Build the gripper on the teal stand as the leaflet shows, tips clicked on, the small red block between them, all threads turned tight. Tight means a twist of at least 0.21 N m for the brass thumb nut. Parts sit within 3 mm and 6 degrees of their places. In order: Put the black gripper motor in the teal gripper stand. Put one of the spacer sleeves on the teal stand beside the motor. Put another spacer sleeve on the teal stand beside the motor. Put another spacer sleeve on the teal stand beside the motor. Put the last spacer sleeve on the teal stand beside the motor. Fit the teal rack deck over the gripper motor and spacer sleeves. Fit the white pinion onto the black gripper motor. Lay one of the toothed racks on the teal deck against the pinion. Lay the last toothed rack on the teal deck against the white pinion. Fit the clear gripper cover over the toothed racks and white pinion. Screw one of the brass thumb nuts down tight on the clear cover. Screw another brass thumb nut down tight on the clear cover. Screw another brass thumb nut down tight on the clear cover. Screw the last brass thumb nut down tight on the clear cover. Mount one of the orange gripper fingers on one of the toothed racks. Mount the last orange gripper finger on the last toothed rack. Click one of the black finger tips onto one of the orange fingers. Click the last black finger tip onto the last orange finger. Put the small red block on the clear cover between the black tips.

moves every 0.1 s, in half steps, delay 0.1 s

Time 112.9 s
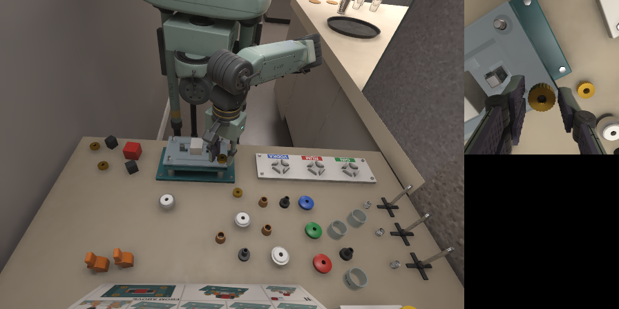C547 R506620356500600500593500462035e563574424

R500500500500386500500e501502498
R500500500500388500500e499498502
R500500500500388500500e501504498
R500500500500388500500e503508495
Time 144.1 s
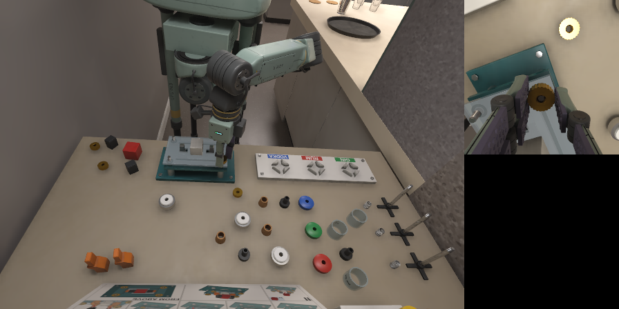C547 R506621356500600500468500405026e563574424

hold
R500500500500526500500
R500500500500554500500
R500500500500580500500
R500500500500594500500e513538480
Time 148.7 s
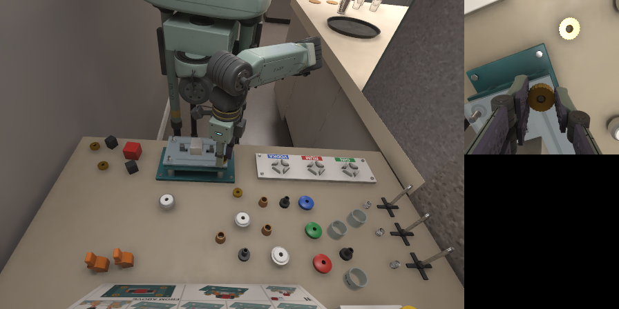C547 R506621356500600500467500405026e564576423

R502500501500512500500
R502500501500510500500
hold
hold
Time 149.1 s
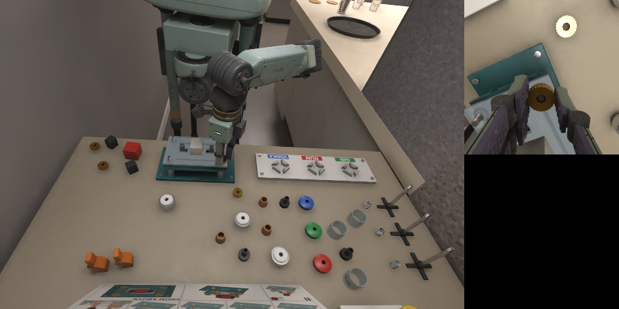C547 R506621356500600500461500408026e564578422

R500500500500506500500
R500500500500508500500
R502500501500510500500
R502500501500510500500
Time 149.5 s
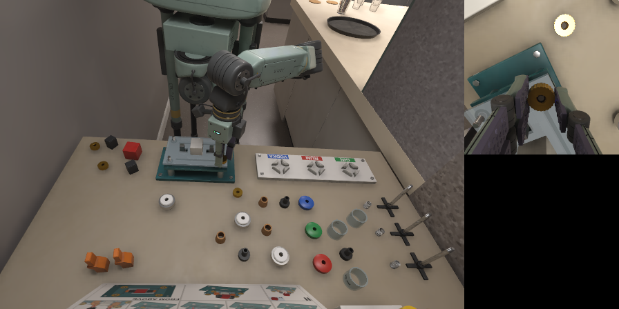C547 R505621356500600500458500409026e564578422

R502500501501510498500
R500500500501508498500
R500500500500506500500
hold
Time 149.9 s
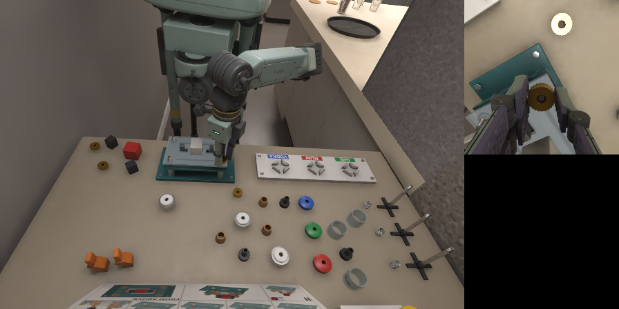C547 R506621356500600500453500412026e565579421

hold
R500500500498506499500
R500500500498512499500
R500500500500514500500
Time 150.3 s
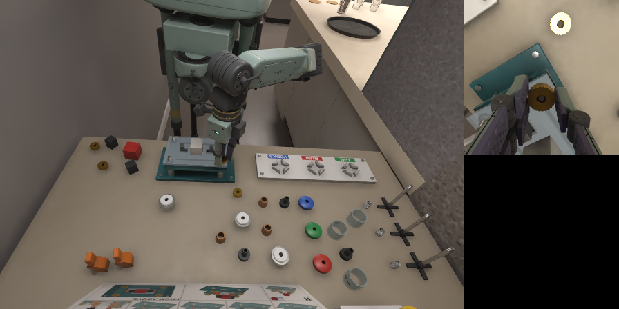C547 R506621356500600500451500413026e565580421

R500500500500514500500
R500500500500516500500
R500500500500514500500
R500500500500512500500
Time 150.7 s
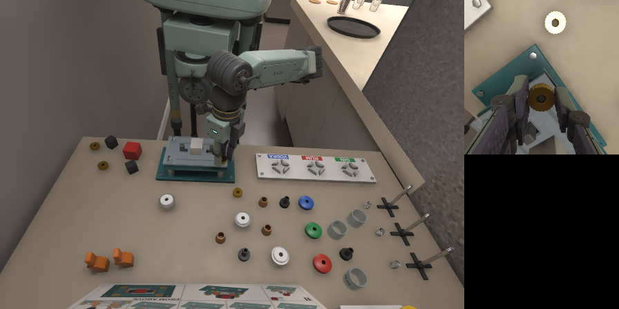C547 R506621356500600500442500418026e565581420

R500500500500496500500
hold
R500500500500496500500
hold
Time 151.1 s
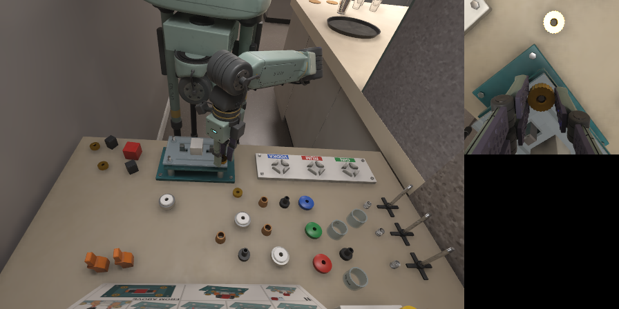C547 R506621356500600500441500419026e565582420

hold
R500500500500502500500
R500500500500504500500
R500500500500506500500
R500500500500508500500
R500500500500508500500
R500500500500508500500
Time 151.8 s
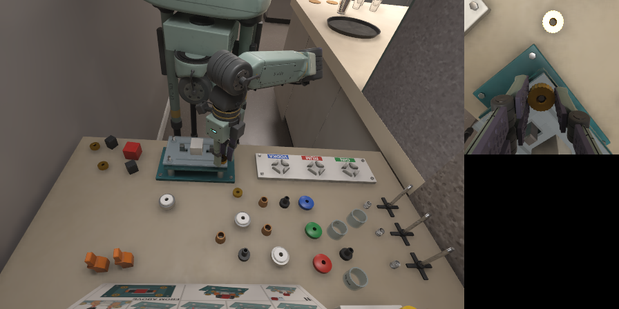C547 R505621356500600500440500420026e566582420

hold
hold
R500500500500502500511
hold
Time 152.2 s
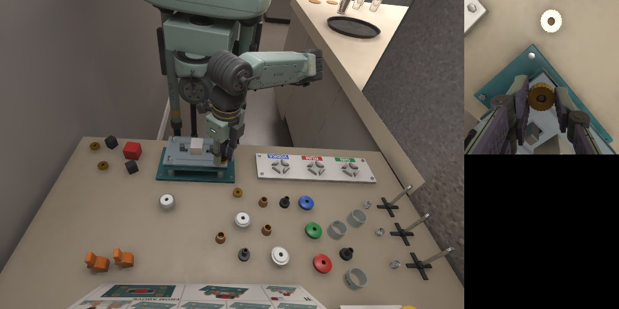C547 R505621356500600500438500422026e566583419

hold
hold
R500498500
R500484500
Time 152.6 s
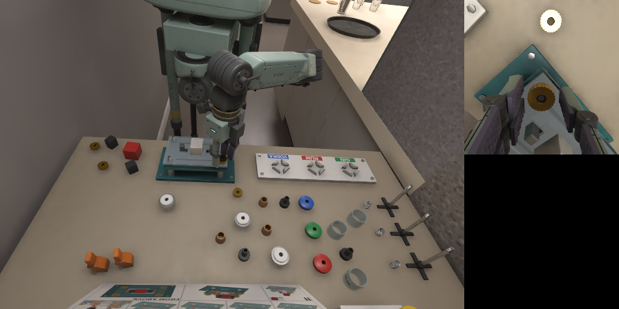C547 R505621356500600500437500422038e566583419

R497464501
R488438504500506500500
R470422510500512500500
R439432519500524500500e475454468
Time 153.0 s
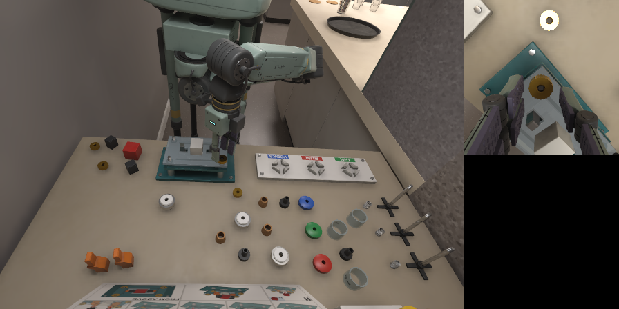C547 R504613356500600500436499423038e564580418

R409454529500536500500e471462447
R392478534501544498500e470478423
R389494535503546499500e466486411
R392500534502546501500e461490408
